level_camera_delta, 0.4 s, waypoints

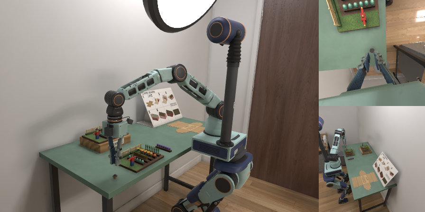R -182 464 937, 0 100 0, 87 0 -49, 17. Base. Camera 554, 1 22 98, 100 -3 0

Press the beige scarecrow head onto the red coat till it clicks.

R499510499499500501500 B500500500
